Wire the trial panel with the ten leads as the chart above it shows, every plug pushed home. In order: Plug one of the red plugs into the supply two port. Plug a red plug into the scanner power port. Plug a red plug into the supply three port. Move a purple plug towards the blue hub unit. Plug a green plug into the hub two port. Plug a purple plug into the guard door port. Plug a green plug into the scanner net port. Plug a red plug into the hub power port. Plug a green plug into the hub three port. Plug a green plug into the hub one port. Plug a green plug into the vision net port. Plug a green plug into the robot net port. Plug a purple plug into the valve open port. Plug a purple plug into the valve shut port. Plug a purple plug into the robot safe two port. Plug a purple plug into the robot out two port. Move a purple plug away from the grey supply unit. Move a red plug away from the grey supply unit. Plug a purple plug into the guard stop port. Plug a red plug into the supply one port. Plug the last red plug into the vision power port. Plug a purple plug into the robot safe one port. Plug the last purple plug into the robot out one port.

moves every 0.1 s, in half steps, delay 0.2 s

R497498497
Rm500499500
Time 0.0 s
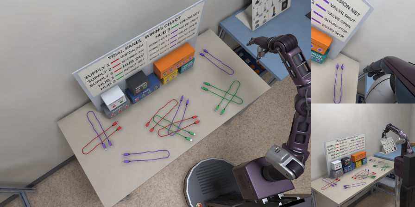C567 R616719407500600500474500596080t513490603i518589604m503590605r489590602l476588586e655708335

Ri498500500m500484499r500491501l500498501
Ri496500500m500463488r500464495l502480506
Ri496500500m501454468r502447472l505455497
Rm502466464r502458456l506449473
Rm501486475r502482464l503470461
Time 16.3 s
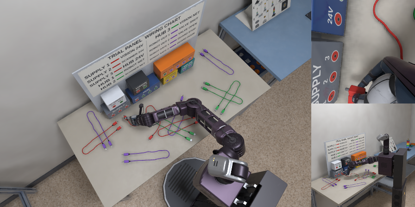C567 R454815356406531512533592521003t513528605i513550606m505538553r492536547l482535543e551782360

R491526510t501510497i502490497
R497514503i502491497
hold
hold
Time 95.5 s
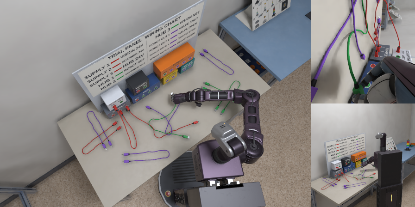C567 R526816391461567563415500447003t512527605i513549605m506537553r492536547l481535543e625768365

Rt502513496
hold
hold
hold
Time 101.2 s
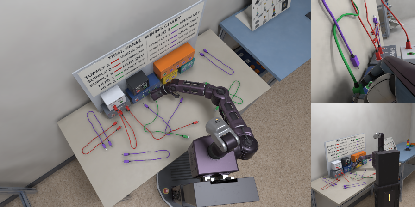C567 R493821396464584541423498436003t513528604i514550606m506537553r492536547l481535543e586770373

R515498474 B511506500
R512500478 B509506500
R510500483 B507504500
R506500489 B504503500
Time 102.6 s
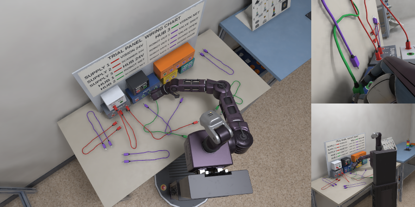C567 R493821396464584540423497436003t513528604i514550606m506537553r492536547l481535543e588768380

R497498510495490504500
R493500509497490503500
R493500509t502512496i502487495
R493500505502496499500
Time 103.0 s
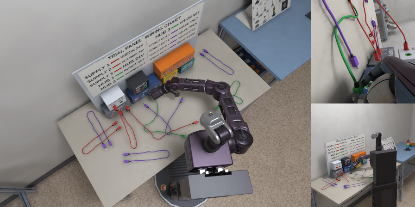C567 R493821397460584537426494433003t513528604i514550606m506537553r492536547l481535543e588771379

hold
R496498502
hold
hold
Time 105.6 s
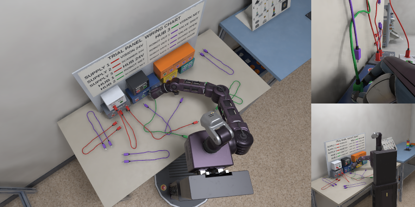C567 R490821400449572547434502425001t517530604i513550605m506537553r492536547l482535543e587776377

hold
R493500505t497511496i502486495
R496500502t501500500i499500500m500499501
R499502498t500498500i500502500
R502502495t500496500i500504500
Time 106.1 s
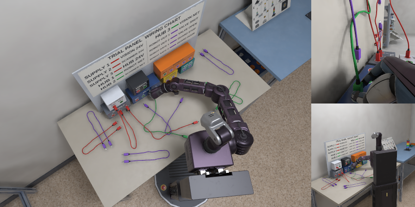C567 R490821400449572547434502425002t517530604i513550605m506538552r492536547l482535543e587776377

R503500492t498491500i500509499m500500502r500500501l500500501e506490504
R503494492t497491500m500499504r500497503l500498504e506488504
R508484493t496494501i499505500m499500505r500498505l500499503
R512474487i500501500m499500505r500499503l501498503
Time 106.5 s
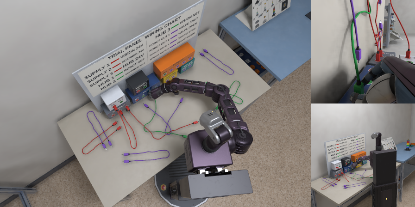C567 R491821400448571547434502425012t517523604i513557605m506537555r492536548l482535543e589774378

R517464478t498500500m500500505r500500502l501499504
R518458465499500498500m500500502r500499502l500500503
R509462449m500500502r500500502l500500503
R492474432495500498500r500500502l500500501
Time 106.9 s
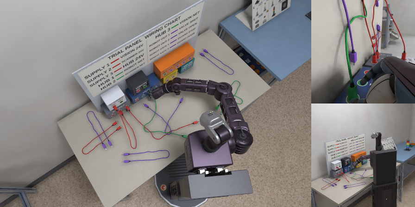C567 R494816397449571547434502425016t513519605i513560605m505536561r492534552l482532548e594769380

R475494424492500497500e476472505
R466516423491498495500r500500501e464486502
R471528439494498496500r500500501
R480530456495500498500
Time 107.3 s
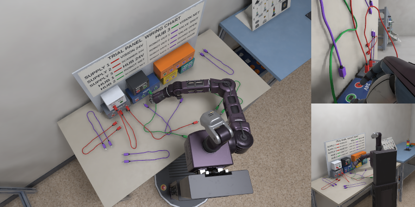C567 R492812385450574545434501425016t513519604i513560605m505536562r492533554l482532550e591763381

R490522476
hold
R498502496
hold
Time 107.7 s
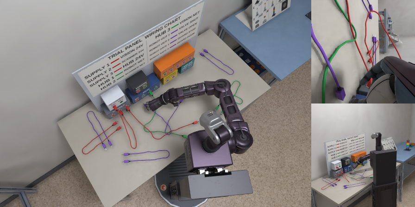C567 R489817377451576543434500425016t513519604i513560605m505536562r492533555l482532550e588766380

hold
R494510502
R489520509
R480534515500498500500
R477540518503498501500
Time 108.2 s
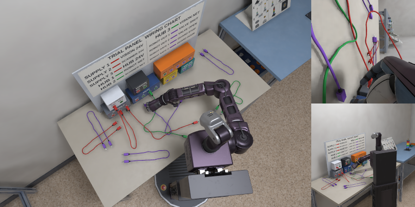C567 R488818378451576543434500425016t513519604i513560605m505536562r492533555l482532550e587767380

R480540515
R487534510
R493524505
R496516502
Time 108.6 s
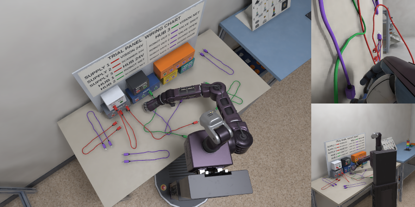C567 R484826381450575543435500424016t513519604i513560605m505536562r492533555l482532550e583772378

hold
hold
hold
Rt500504500i500496500
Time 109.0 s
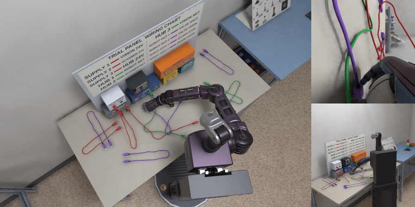C567 R484829381450575543435500424016t513519604i513560605m505536562r492533555l482532550e582774377

hold
Rt500504500
Rt500504500i500496500
hold
Rt500503500i500496500
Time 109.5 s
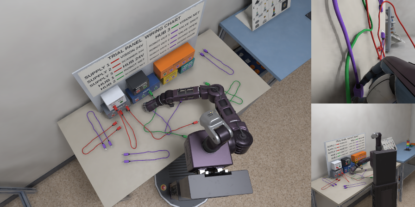C567 R484829381450575543435500424010t513524604i513556605m505536562r492533555l482532550e582774377

Rt500503500i500496500
Rt499504500i500496500
Ri500496500
Rt500502499i500497499
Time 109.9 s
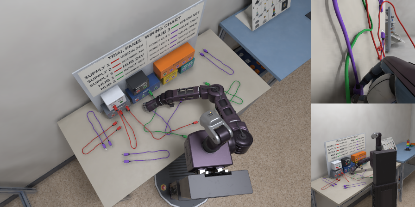C567 R484829381450575543435500424004t513527604i513552605m505536562r492533555l482532550e582774377

Rt501506498i501493498m500500499r500501499l500501499
Rt502511496i502489496m500500497r500500497l501500498
Rl501500498
Rt501512496i502489496m500500497r500500498l501500498
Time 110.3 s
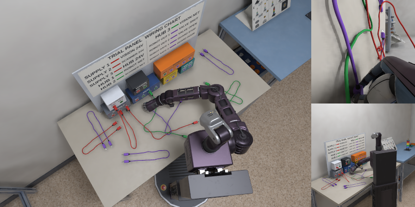C567 R484829381450575543435500424003t513528604i513551605m505536562r492534554l482533549e582774377

Rm500500497r500500498l500500498
Rr500500498l500500498
Rm500500497r499500498l500500498
hold
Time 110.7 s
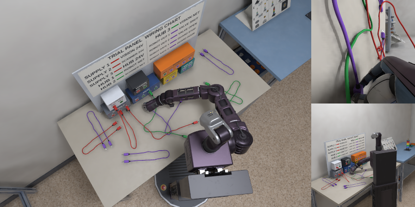C567 R484829381450575543435500424002t513529604i513550605m505537558r492533551l483533547e582774377

R499492498m500500498r500501498l500500498
R499484498m500500498l500501498
R503464501
R510448503e516462513
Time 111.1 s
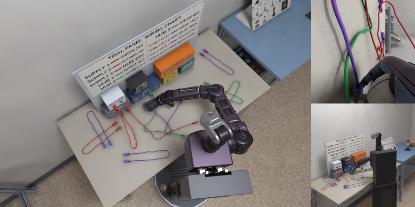C567 R484827381450575543435500424002t513529604i513550605m505537555r492534549l482533544e582773377

R529436512501504502500t502511497m500501499r499501499l500501499e533452517
R549436525502508504500e561450516
R574446539502512506500
R590460545503514507500
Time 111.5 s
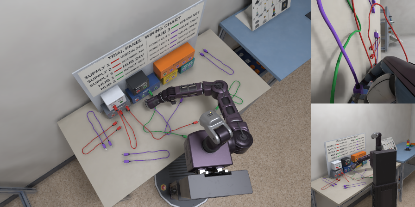C567 R487818383451575544433500426003t513528604i513550605m505537553r492535548l482534543e585767379

R601478552503516507500r500501499
R603490555505516507500
R603502555504516505500
R603508555504514505500
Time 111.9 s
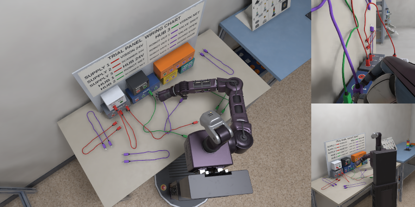C567 R507811395452571552425498433003t514528604i513550605m505538553r491536547l482535543e608762380

R593516553504514505500e578510475
R577524551504512505500e559518476
R543536543503508503500
R514542533
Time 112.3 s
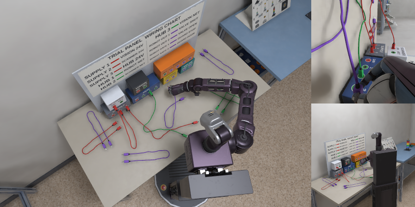C567 R524813404454568557420497440003t514528604i513550605m505538553r491536547l482535543e621763377

R496538521
R493528514
R493514505
hold
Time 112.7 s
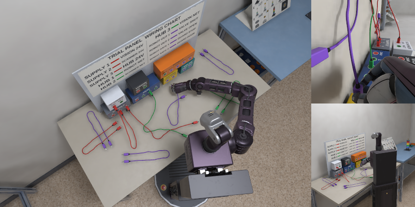C567 R528820411455567559419497442003t514528604i513550605m505538553r491536547l482535543e623771374

R497500499500502500500
hold
hold
hold
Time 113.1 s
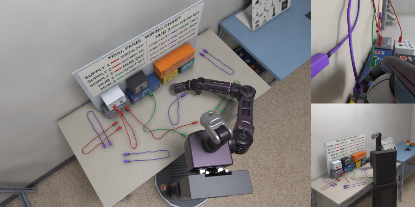C567 R527821411455567559418497442003t514528604i513550605m505538553r491536547l482535543e622772374

hold
hold
hold
hold
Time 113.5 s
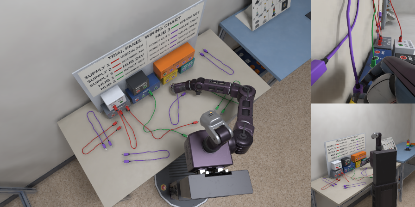C567 R527821411455567559418497442003t514528604i513550605m505538553r491536547l482535543e622772374

hold
hold
hold
R492498507500498500500
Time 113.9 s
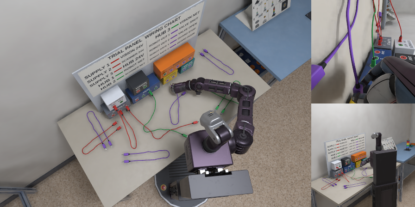C567 R527821412455567559418497442003t514528604i513550605m505538553r491536547l482535543e622772374

R485496517499496498500
R479498524499494498500
R478496524
R483498522500498500500
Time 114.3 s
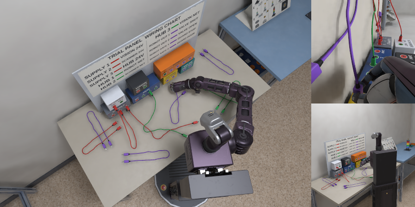C567 R526821414455568558419497441003t514528604i513550605m505538553r491536547l482535543e621773374

R487498516502498499500
R489500511501498497500t500511496
R490498508503498497500
R495498504501498497500
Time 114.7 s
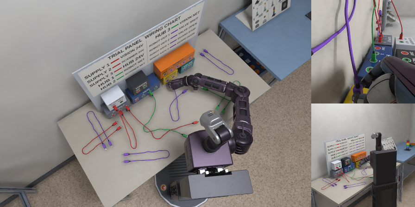C567 R522821418454568557421497439003t514529604i513550605m505538553r491536547l482535543e615776375

R496498502
hold
hold
hold
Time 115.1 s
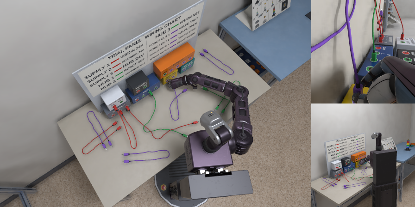C567 R522821419454568557421499438002t514529604i514550605m505538553r491536547l482535543e614776375

hold
hold
hold
hold
R493500505502498499500t500514496i502486495
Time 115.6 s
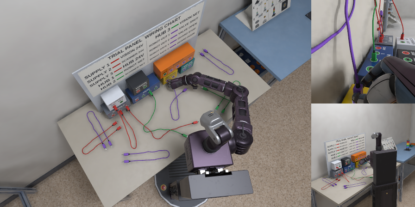C567 R522821419454568557421499438002t514529604i514550605m505538553r491536547l482535543e614776376

R489500511505496496500t501521492i504479491
R486500514506494493500t501523490i504477489
R487498516506492493500t501523490i505476489
R485500517506492493500
R486500519506492493500t499522490
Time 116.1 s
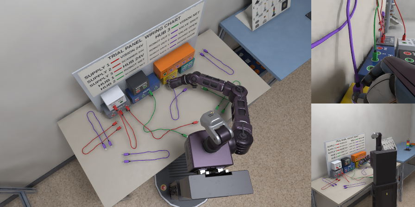C567 R521821420454568557423502436001t515530604i513550605m505538553r491536547l482535543e612776376

R487500516
hold
Rt496522491
hold
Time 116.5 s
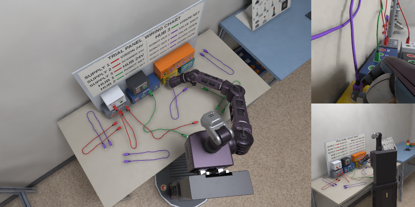C567 R520821421454568557427507432001t517530604i513550605m505538553r491536547l482535543e608775377

hold
R495502504t497511496i502487495
R499502498t500500499i500500501
R500502496t500498500i500502500e511492500
R501500493t500497500i500504500
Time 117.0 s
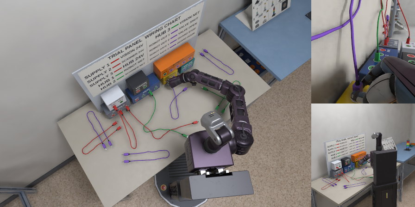C567 R520821421454568557427507432002t517530604i513550605m505538553r491536547l482535543e608775377

R503496492t499492500i500508499m500500502r500500501l500500501
R505490491t497490500m500500503r500497503l500499504
R507482491t496493500m500499505r500498505
R509474485t497497500m500500505r500499503
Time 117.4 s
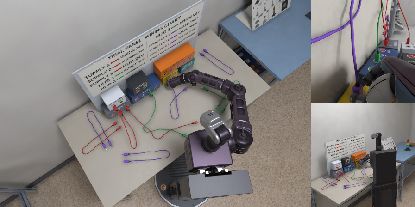C567 R521820420454568557426507433014t516521604i513558605m505538555r491535548l482534544e611773377

R514464477m500500505r500500502l501498503
R519460473m500500504r500500502l501499503
R516466476m500500502
R510476483r500500502
